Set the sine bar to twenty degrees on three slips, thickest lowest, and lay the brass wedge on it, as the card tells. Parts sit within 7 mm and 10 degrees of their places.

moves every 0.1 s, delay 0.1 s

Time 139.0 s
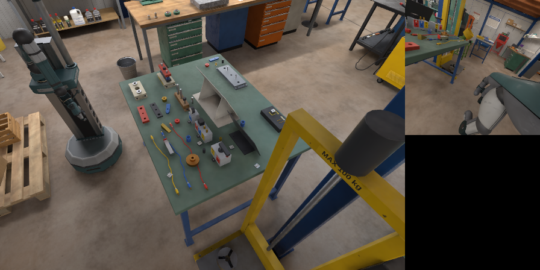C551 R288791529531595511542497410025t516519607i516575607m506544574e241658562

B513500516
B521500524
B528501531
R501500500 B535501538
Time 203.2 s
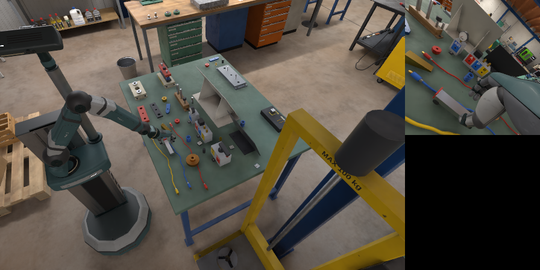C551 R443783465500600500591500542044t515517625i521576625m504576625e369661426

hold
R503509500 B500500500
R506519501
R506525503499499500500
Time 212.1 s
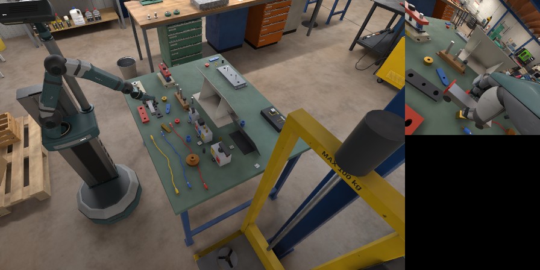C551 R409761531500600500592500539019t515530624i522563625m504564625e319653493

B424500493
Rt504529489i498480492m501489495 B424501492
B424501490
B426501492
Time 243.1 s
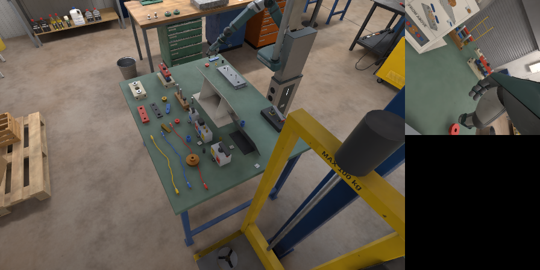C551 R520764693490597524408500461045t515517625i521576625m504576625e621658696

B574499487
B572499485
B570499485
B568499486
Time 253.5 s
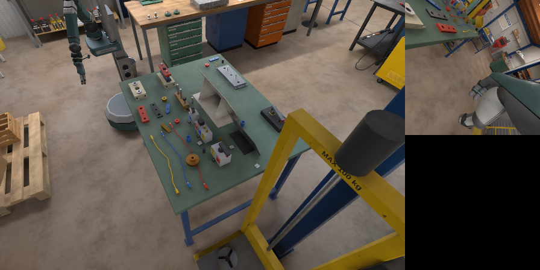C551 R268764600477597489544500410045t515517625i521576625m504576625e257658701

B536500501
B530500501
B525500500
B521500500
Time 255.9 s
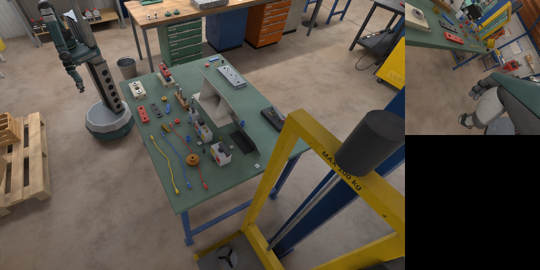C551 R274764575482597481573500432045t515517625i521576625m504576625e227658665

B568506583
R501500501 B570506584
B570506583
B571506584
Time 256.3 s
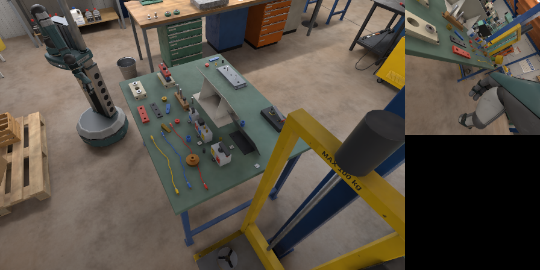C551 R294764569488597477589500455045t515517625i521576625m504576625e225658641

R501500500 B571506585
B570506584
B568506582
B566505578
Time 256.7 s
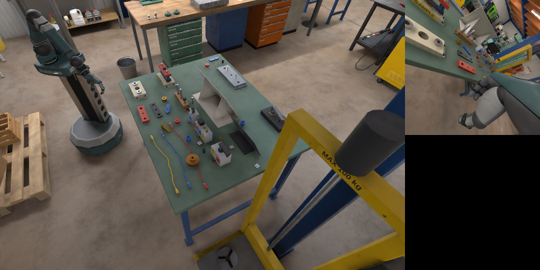C551 R311764569494597475597500476045t515517625i521576625m504576625e227658626

B563505574
B560505571
B556504567
R500500501 B551504560
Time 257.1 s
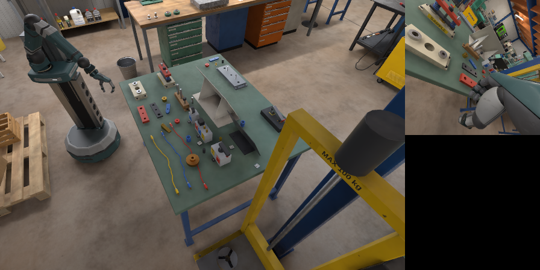C551 R328764572499597474600500498045t515517625i521576625m504576625e233658609

B546503555
B540503548
B535502540
R500500500 B529502532
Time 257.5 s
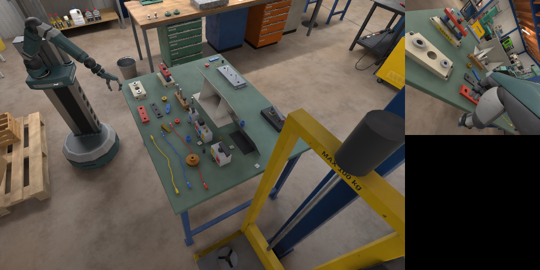C551 R340764577504597474599500515045t515517625i521576625m504576625e242658595

B523502524
B516501516
R499499500 B509501508
hold
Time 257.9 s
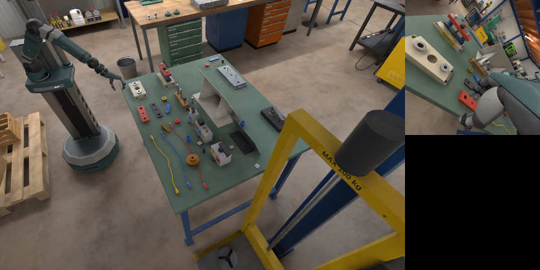C551 R344764578505597474598500520045t515517625i521576625m504576625e245658591

B504501504
B509501507
B517501508
B523501506
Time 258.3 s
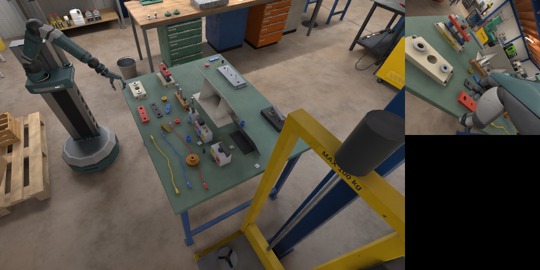C551 R345764578506596474598500522045t515517625i521576625m504576625e245658590

B529501506
B535501506
B541501507
B546501509
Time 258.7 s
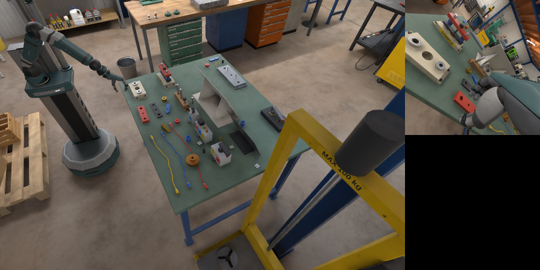C551 R351764571507596475596500527045t515517625i521576625m504576625e252658577

B550500511
R500500500 B555500513
B559500517
B563501520
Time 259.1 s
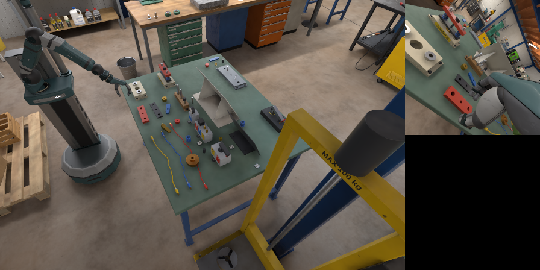C551 R359764560508596475595500531045t515517625i521576625m504576625e258658564

B566500521
R500500501 B569500522
B572500524
B574501528
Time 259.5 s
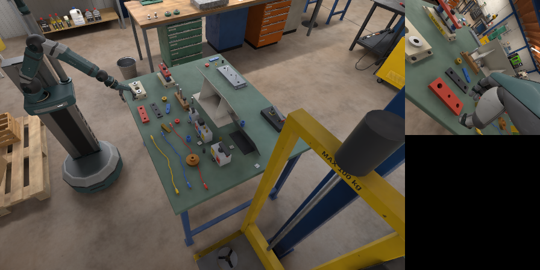C551 R371764545510597476593500537045t515517625i521576625m504576625e270658543

B575501529
B576501529
B576501529
B576501531
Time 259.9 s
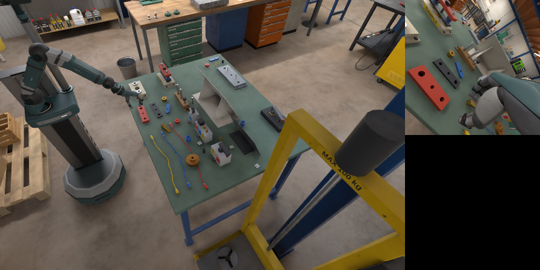C551 R388764528512597477589500546045t515517625i521576625m504576625e290658514

B576502531
B574502530
B573502528
B570501526
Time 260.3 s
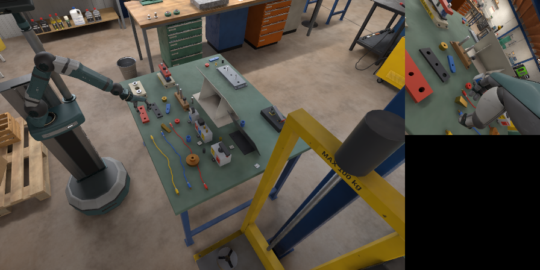C551 R403764517514597478585500552045t515517625i521576625m504576625e303658498

B568501526
B564501526
B561501525
B557501522
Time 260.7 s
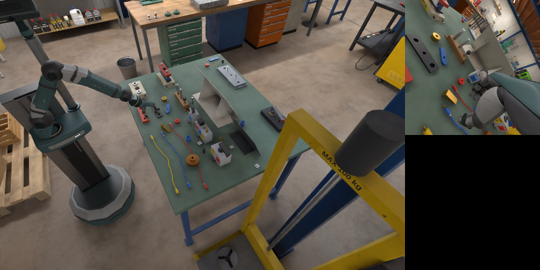C551 R420764505515597479581500559045t515517625i521576625m504576625e324658475

B552501520
B547501518
B542501516
B537501514
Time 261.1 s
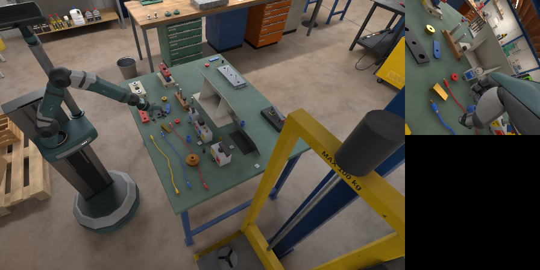C551 R430764499516597480578500563045t515517625i521576625m504576625e335658466

B531501512
B525500509
B519500506
B513500505
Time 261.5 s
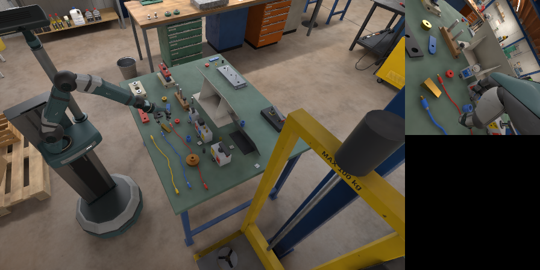C551 R437764495517597480576500566045t515517625i521576625m504576625e344658458

B507500504
hold
hold
R500500499
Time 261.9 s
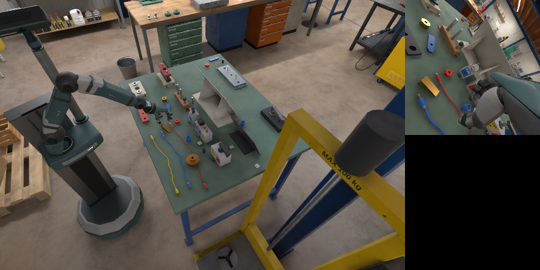C551 R439764494517597480575500566045t515517625i521576625m504576625e347658456

hold
hold
hold
R495510509500498500500
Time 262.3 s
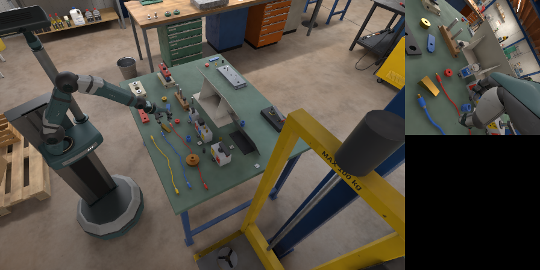C551 R439764494517597480575500566045t515517625i521576625m504576625e346658456

R490522520500496500500
R486533529500494500500
R484538535500492500500
R483540536500492499500
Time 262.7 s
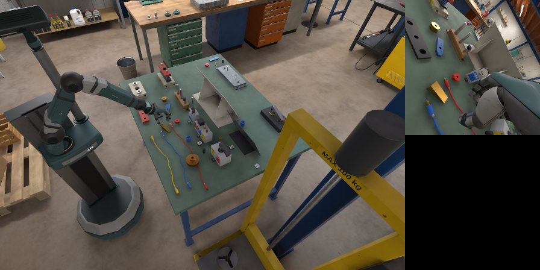C551 R435774503518597481571500571045t515517625i521576625m504576625e349661460

R483538535500492499500
R486531529500494500500
R489522522500496500500
R494511512
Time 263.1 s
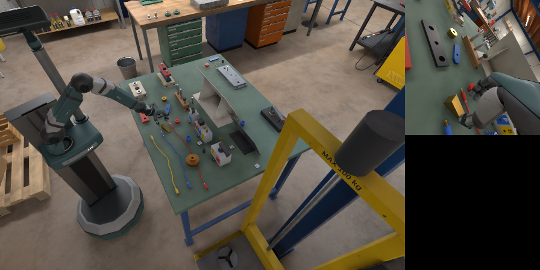C551 R429789516520596483563500578045t515517625i521576625m504576625e354669469

R497504505500499500500
hold
hold
hold
hold
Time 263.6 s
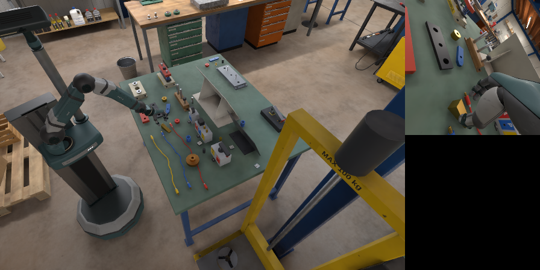C551 R428791518521596483562500579045t515517625i521576625m504576625e355671472

hold
R501509499
R502518499500500499500
R503523499
R502522500
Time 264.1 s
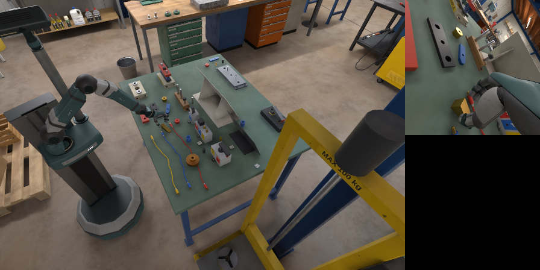C551 R429796518521596483562500579045t515517625i521576625m504576625e356673473

R501518500
R501513500
R501507499
hold
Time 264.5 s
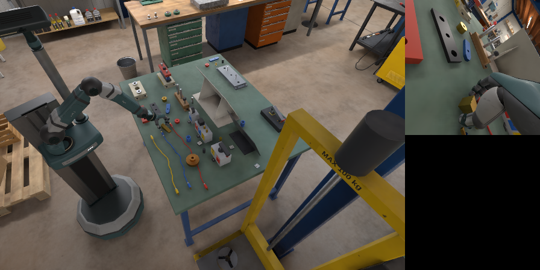C551 R429803518522596483562500579045t515517625i521576625m504576625e360679475

R499500500
hold
hold
hold
hold
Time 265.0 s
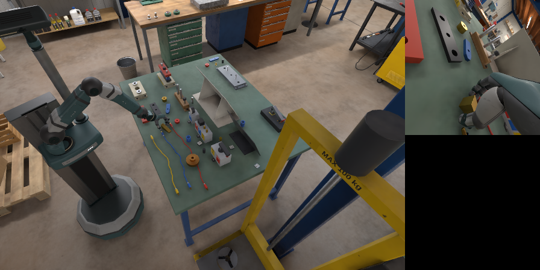C551 R429803518522596483562500579045t515517625i521576625m504576625e360679475

Rt500506500i500495500m500495500
hold
Rt500506500i500495500
Rt500505500i501495500m500495500
Rt500505500i501495500m500495500
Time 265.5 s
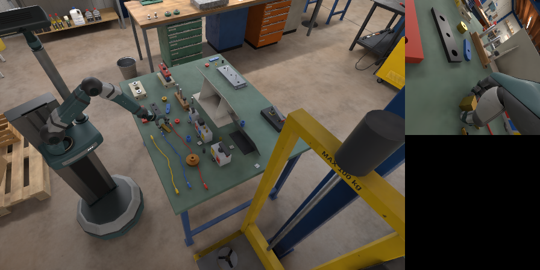C551 R429803518522596483562500579033t515523625i521571625m504571625e360679475

Rt500505500i500495500
Rt500505500i500495500m500495500
Rt500505500i500495500m500495500
Rt500500499i500495500
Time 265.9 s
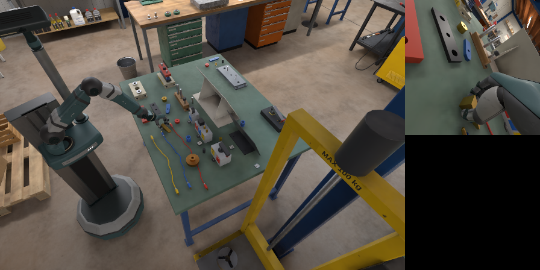C551 R429803518522596483562500579023t516528625i521565626m504566625e360679475

Rt500501499i500499500m499500500
Rt500511497i499494498m500498499
Rt502522494i499489496m500495498
Rt503529490i499484494m500492497
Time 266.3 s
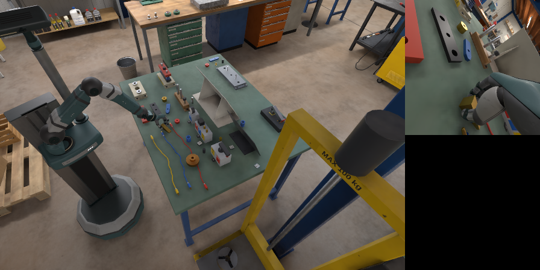C551 R429803518522596483562500579020t515529624i521563625m504564625e360679475

Rt503526490m500492497
R499491499t502526491i499483494
R496477497m501492497
R491466494
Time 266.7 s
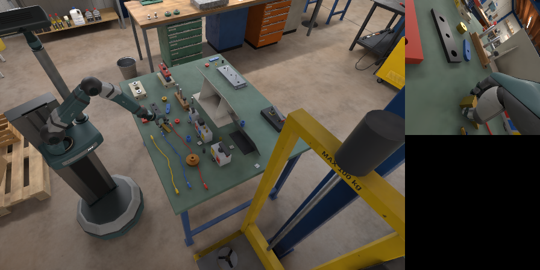C551 R429801517521596483562500579019t515530624i520563625m504564625e360678474

R486463491
R492470495
R508483505
R516495509
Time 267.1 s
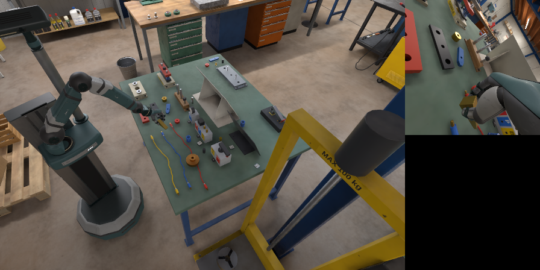C551 R426788516522596484562500579018t515530624i520563625m504564625e353668470

hold
R503499500
hold
hold
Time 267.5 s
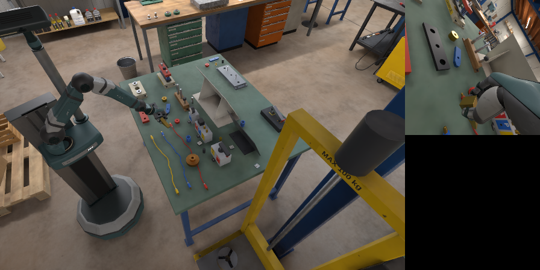C551 R429788518521596483562500579018t515530624i520563625m504564625e354670471

hold
hold
hold
R500484499
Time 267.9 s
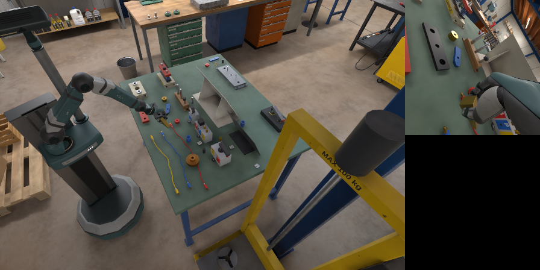C551 R429788518521596483562500579018t516530624i520563625m504564625e354670471

R500468500
R499453499
R499449499
R500455499
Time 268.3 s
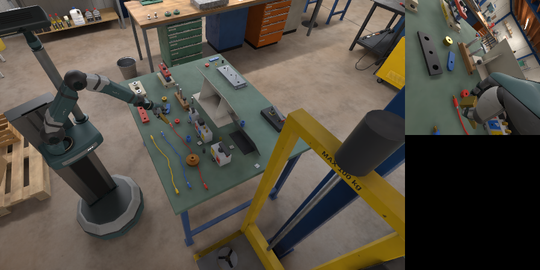C551 R429771518522596484562500579018t515530624i520563625m504564625e347662466

R500467499
R501482499
hold
R500499499
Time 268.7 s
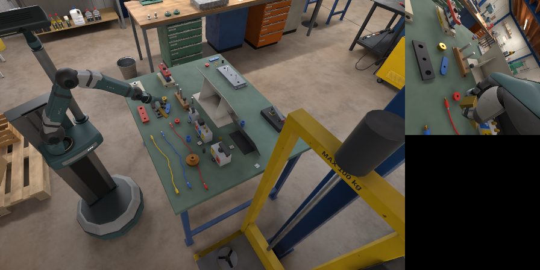C551 R429763518521596483562500579018t515530624i520563625m504564625e343658464

hold
hold
hold
R501499499
hold
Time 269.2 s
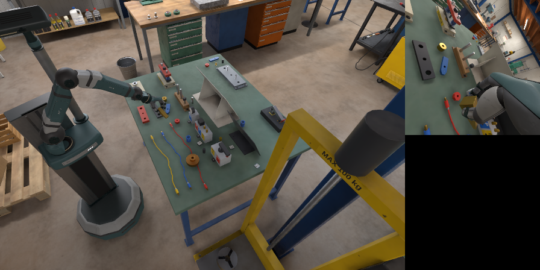C551 R429763518521596483562500579018t515530624i520563625m504564625e343658464

hold
hold
B498500499
B494500496
B487500492
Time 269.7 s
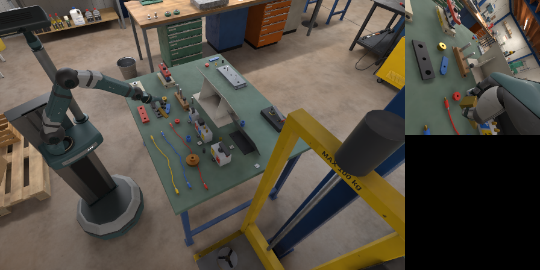C551 R429763518521596483562500578018t515530624i520563625m504564625e343658464

B480500488
B473500484
Rt501525491i500483494m500491496 B467501481
B460501477
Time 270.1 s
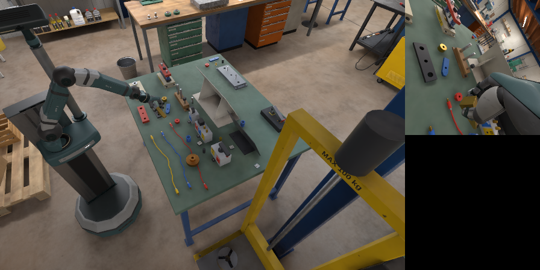C551 R425763519521596483565500576018t515530624i520563625m504564625e338658468

R500499498 B454501474
B449501471
B444502468
B440502465
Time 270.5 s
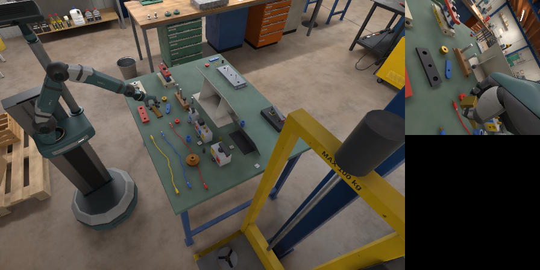C551 R417763522519596481571500571018t515530624i521563625m504564625e327658478

B436502464
B432502462
B429503459
B427503457
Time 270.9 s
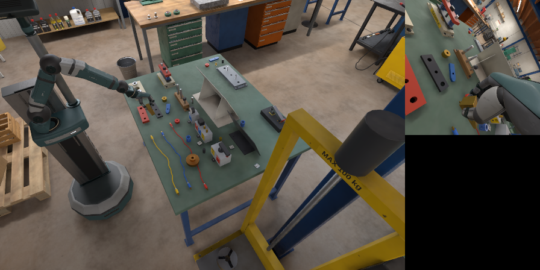C551 R404763529517596479579500561018t515530624i521563625m504564625e308658498

B426503458
B425503458
B424503457
B424503457
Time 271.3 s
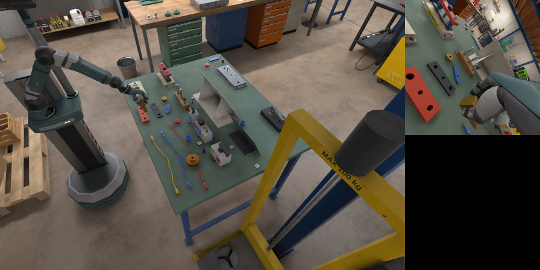C551 R392763537514596477586500551018t515530624i521563625m504564625e293658518

B426503458
B428503459
B431503461
B433503463
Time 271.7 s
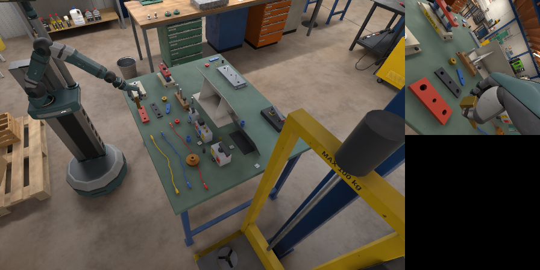C551 R383763545511596475591500541018t515530624i521563625m504564625e283658535

B436502465
B441502468
B446502469
B451502471
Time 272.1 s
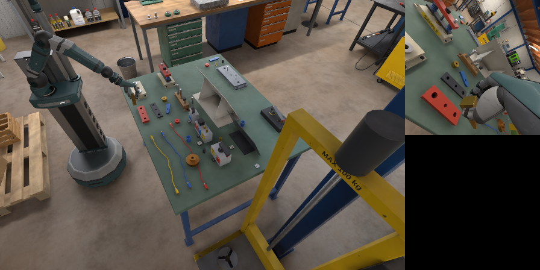C551 R375763554509596474595500532018t515530624i521563625m504564625e275658555

B457502476
B462501480
R500498499 B468501484
R500498500 B475501487
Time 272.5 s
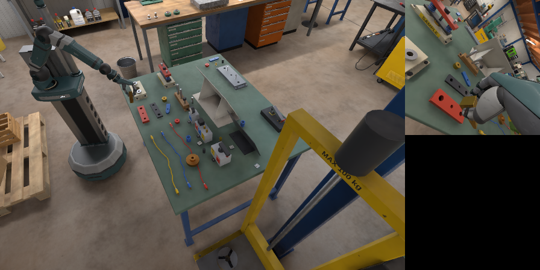C551 R370763561507596474597500525018t515530624i521563625m504564625e270658569

B483501490
B490501494
B495501497
B496501496
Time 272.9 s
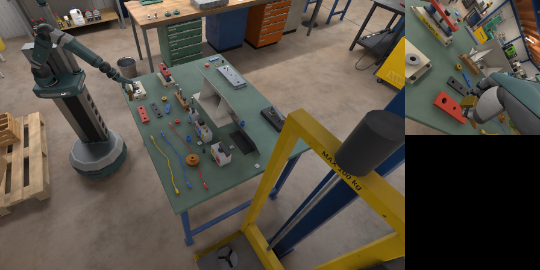C551 R369763564506596474597500523018t515530624i521563625m504564625e268658576

B493501493
B487501488
B480501486
B474501484
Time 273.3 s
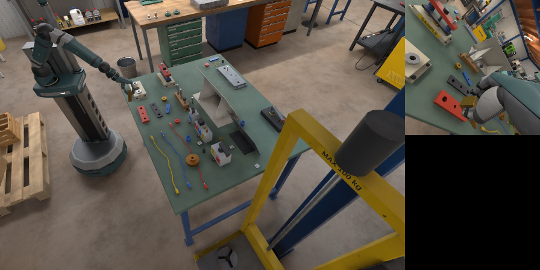C551 R367763563505596474598500520018t515530624i521563625m504564625e267658578

B470501483
B465501480
R499499498 B460501476
B455501472
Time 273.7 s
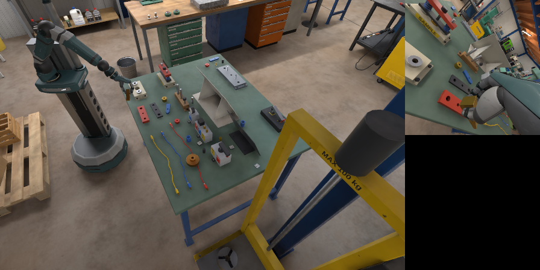C551 R363763567503596473599500512018t515530624i521563625m504564625e264658590

B451501468
B446502464
B442502461
B439502459
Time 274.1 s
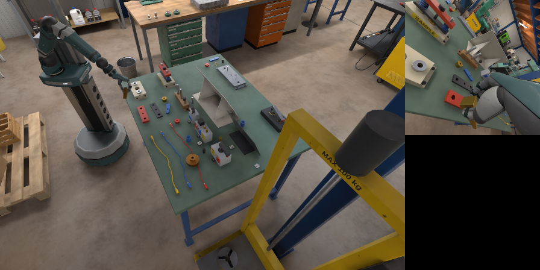C551 R358763573500596473600500501018t515530624i521563625m504564625e262658607

B436502457
B433503453
B430503451
B428503450
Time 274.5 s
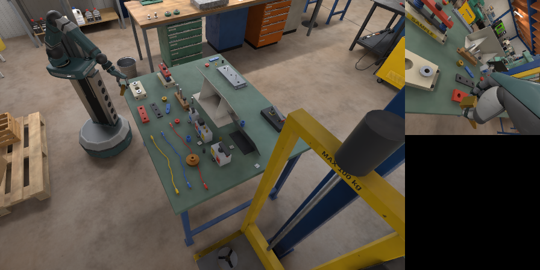C551 R352763582497596473599500487018t515530624i521563625m504564625e262658628

B426503449
R499499499499500500500 B425503447
B424504446
B423504445
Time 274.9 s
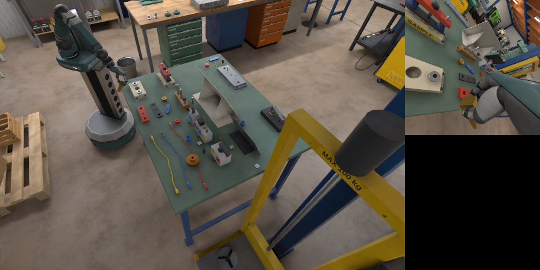C551 R347763592493596473597500474018t515530624i521563625m504564625e264658647

B423504445
B424504447
B424504446
B425504447
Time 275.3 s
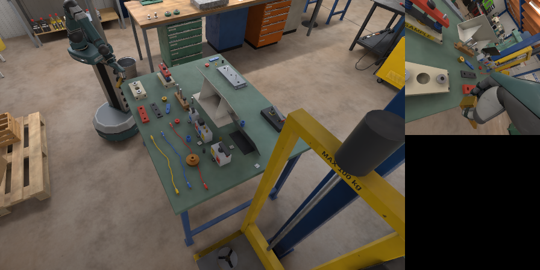C551 R343763603489596475591500459018t515530624i521563625m504564625e270658671

B426504448
B428504450
B430503452
B433503455
